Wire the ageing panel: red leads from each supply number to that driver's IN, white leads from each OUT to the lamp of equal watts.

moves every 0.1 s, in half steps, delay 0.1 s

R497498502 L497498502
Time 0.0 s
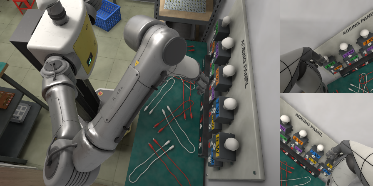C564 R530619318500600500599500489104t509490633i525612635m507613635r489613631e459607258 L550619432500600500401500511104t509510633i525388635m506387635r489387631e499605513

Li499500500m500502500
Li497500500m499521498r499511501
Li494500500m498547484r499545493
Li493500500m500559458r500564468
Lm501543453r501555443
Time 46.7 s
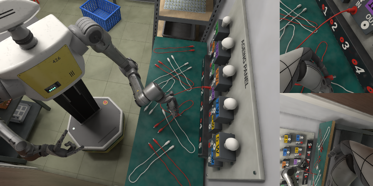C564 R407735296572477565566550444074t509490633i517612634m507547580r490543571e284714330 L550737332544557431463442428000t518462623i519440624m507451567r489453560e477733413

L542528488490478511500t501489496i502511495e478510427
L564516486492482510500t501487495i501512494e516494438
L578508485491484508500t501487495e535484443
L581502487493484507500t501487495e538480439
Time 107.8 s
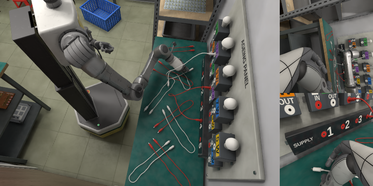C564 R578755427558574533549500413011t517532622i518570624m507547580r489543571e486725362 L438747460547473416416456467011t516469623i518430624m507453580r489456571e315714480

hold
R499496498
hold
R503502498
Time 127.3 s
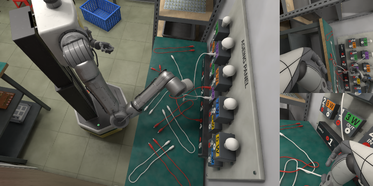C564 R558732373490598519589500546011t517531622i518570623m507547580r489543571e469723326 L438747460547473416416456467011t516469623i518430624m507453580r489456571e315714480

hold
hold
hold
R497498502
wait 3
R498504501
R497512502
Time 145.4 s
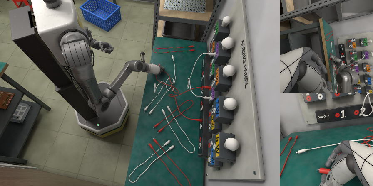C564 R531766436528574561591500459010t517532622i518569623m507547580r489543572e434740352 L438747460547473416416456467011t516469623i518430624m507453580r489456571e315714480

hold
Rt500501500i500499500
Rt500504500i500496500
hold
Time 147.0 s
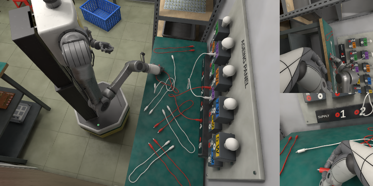C564 R531766436528574561591500459000t518538621i519561623m507547575r489544567e434740352 L438747460547473416416456467011t516469623i518430624m507453580r489456571e315714480

Rt501512496m500500497r500500497
R500496500t501512496m500500497r500501497
R500486500t501512496m500500497r500501497
R504466495500502500500t501510497i502490495m500500497r500501497
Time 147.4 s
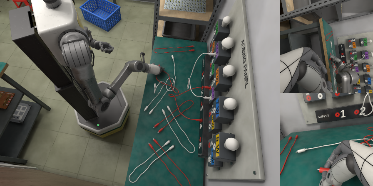C564 R531765436528574561591500459000t518539622i519561623m507547571r489544564e434741353 L438747460547473416416456467011t516469623i518430624m507453580r489456571e315714480

R507446489503506501500t500506498i501494497m500501497e513500502
R515424482504512502500t500505499i501495498r500501498e519500507
R522408475507518503500t500505499m500502499e530500514
R525404473508520505500t500506498i501493497r500502499e548498510
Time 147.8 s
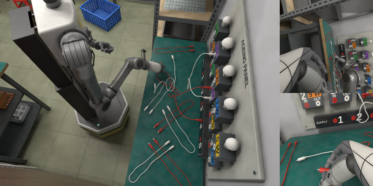C564 R533752433531573561588502453001t518538622i519562624m507548568r489545561e438740354 L438747460547473416416456467011t516469623i518430624m507453580r489456571e315714480

R529404470508522505500t501508497i502492496e561496512
R530420472509524506500t501509497i502491496e549496526
R529444475509526506500t501510497i502490495e546496525
R527474479510530508500t501511496i502488494e539494518
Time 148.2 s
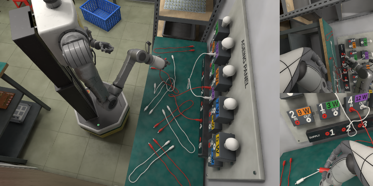C564 R540734427538570560579510439001t518538622i520562624m507549568r489547560e449740358 L438747460547473416416456467011t516469623i518430624m507453580r489456571e315714480

R528498480511534507500t501512496e533494512
R530510479511536507500t501512496e528496511
R529514482511536507500t501512496i501488494e521498522
R527516483512536509500t501508497i501491496e524496520
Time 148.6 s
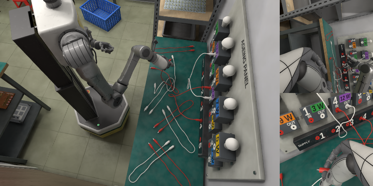C564 R546733423547568556563518424000t518539622i520562624m507549568r489547560e454739360 L438747460547473416416456467011t516469623i518430624m507453580r489456571e315714480

R527516483512536509500t501507498i501493497e529494517
R529514482511536507500t501506498i501494497e535492511
R529512482511534507500e530492519
R529514482512534509500t500505498e520494532
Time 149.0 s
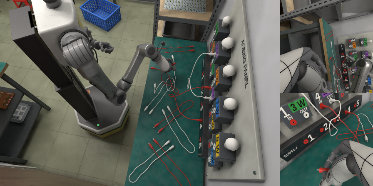C564 R554737419559566547536530412001t518539622i519562624m507549568r489547560e462737365 L438747460547473416416456467011t516469623i518430624m507453580r489456571e315714480

R530514484512534509500t501506498e515496543
R530514484511536507500t501507498i502492496e516496544
R532512483511534507500t501509498i502491496
R543510483511530507500t501510497i502490495
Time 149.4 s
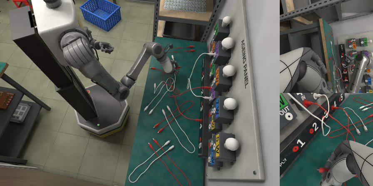C564 R561741415566566537510541409001t518538622i519562624m507549568r489547560e465736374 L438747460547473416416456467011t516469623i518430624m507453580r489456571e315714480

R559508482509526506500t501509497i501491496
R574506483508522505500t501507497i501492496
R582504485507520503500t501508497i501491496e563468522
R582502485507518503500t501509497i502490495e567464517
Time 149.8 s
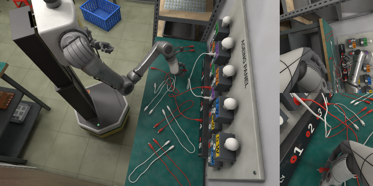C564 R573743412569567530493547412001t518539622i519562624m507549568r489547560e473733380 L438747460547473416416456467011t516469623i518430624m507453580r489456571e315714480

R575500484505516504500t501511496i502488494
R555498487504510502500t501512496i502487494
R534498491503506501500t501512496
R516498495t501512496
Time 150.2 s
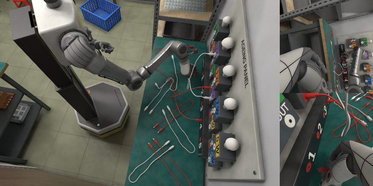C564 R590744408570567524481550415000t518539622i519562624m507549568r489547560e486725384 L438747460547473416416456467011t516469623i518430624m507453580r489456571e315714480

Rt501510497i502490495
R499496498499500498500t501506498i501493497m500500499
Rt501505498i501494497
hold
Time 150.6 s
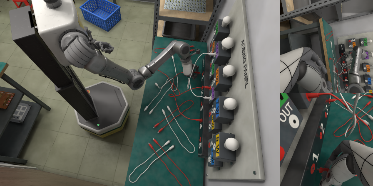C564 R592743408570567523480550416001t518538622i519562624m507549568r489547560e487724384 L438747460547473416416456467011t516469623i518430624m507453580r489456571e315714480

R500498500500502500500
R502498499501504497500m500500501
R506496499500504496500
R508498497499504498500
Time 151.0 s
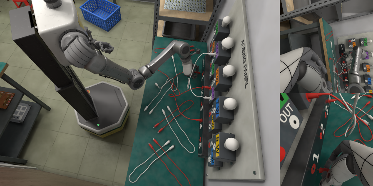C564 R592743408572566522480550416002t518538622i519562624m507549567r489547560e487724385 L438747460547473416416456467011t516469623i518430624m507453580r489456571e315714480

R508496497
R507498496
R507498496
R505498497
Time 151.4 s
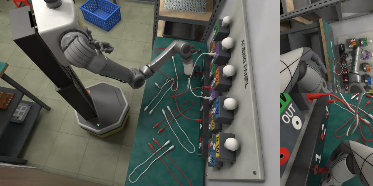C564 R594743408572566521478550416002t518538622i519562624m507549568r489547560e489723385 L438747460547473416416456467011t516469623i518430624m507453580r489456571e315714480

hold
Rt501506498
Rt501508498i501492496
Rt501506498i501494497
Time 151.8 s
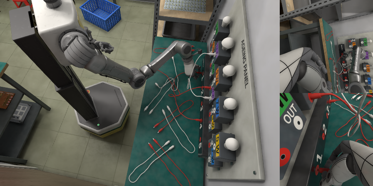C564 R595743407572566521478550416001t518538622i519562624m507549568r489547560e489723385 L438747460547473416416456467011t516469623i518430624m507453580r489456571e315714480

R500498500t501509498i502491496r500499501
Rt502517494i503484491m500499502r500499502
Rt503526488i505476484
R502498499t505532483i506470477m500500501r499500500
R503498498t505535480i504468475m500500499r500500499
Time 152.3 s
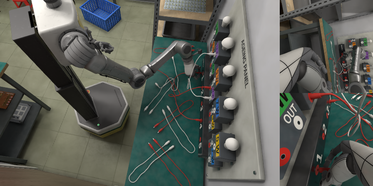C564 R595743407572566521478550416000t518539622i522561623m507548570r489546562e489723385 L438747460547473416416456467011t516469623i518430624m507453580r489456571e315714480

R507498496t505535480i506468475
R511498495t505535479
R516498495t505534479m500501499r500501499
R517500494t505534480
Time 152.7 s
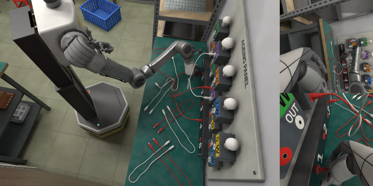C564 R596743408572566521479550416000t518540622i519561623m507548569r489546561e490722385 L438747460547473416416456467011t516469623i518430624m507453580r489456571e315714480

R519500493t505534480
R519500493t505534480
R517500494t505534480
Rt505534480
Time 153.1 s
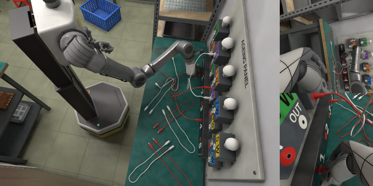C564 R598743407572566521478550416000t518540622i519562623m507549568r489547560e491721386 L438747460547473416416457467011t516469623i518430624m507453580r489456571e315714480

Rt505534480
Rt505534480
Rt503527486i506474483
Rt501510497i502490496
R509498495t500499500i500500501
R507498496i500501500
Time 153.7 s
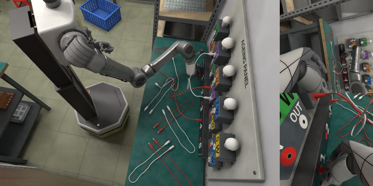C564 R598743407572566521479550416000t518540622i519562623m507549568r489547560e491721385 L438747460547473416416457467011t516469623i518430624m507453580r489456571e315714480

R500500500
R489498502t500499500i500502500
R479494501t500497500i500503500
R465486500t499494500i499506500m500499503r500499503e482514490
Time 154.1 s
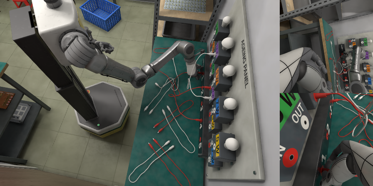C564 R597743407572566521479550416002t518538622i519564623m507549568r489547560e490722385 L438747460547473416416456467011t516469623i518430624m507453580r489456571e315714480

R450476498500498500500t499494500i499506500m500498507r500497507
R430470501501494497500m500498508
R414470506501492494500m500499508r500498507
R405472509503490493500m499500505r500499505e431540484
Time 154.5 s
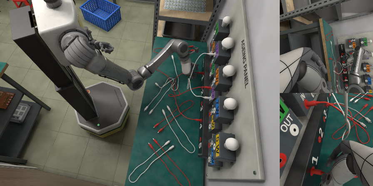C564 R587738407572565523481550416010t517533622i518570623m507547574r489544566e484726383 L438747460547473416416456467011t516469623i518430624m507453580r489456571e315714480

R399478508505488492500m499500504e426540475
R404490496504482488500e415540458
R411502482507476484500i500499500e403540438
R417510472508470483500e392536421
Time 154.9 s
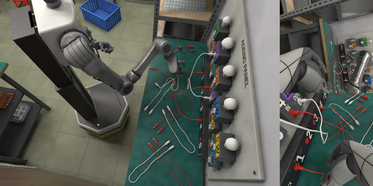C564 R566734409574560532493554416011t517532622i518570623m506547580r489543571e468735378 L438747460547473416416456467011t516469623i518430624m507453580r489456571e315714480

R418516466509468480500e386526406
R418518466509468480500e379514396
R420518465509468480500e380500393
R421518467509468480500e378484390
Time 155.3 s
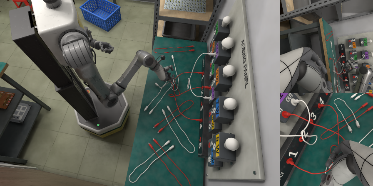C564 R549737403572547552520558421011t517532622i518570623m506547580r489543571e443741358 L438747460547473416416456467011t516469623i518430624m507453580r489456571e315714480

R419518468509468480500e380470389
R419516468509468480500e382456392
R421516471511468479500e389444400
R422514480511468479500
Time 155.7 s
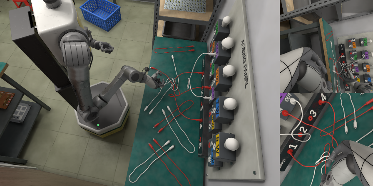C564 R531740397563533570546558432011t517532622i518570623m506547580r489543571e417735335 L438747460547473416416457467011t516469623i518430624m507453580r489456571e315714480

R422512492509468480500
R422508506508466479500
R421506516508466479500
R422506518509468480500
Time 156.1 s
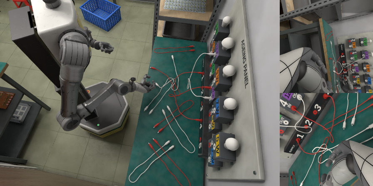C564 R513741396548519586569553450011t517532622i518570623m506547580r489543571e397722321 L438747460547473416416457467011t516469623i518430624m507453580r489456571e315714480

R423504520509468480500
R423504520509468480500
R423506520509468480500
R424506521509468480500
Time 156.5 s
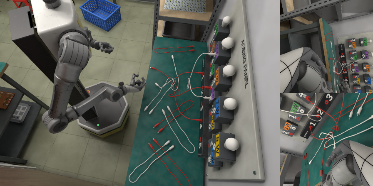C564 R494742401528508596585543471011t517532622i518570623m506547580r489543571e386713316 L438747460547473416416457467011t516469623i518430624m507453580r489456571e315714480

R427504522509466480500
R425504520509466480500e501482478
R425506520509466480500e502488485
R425506523509466480500e510490482
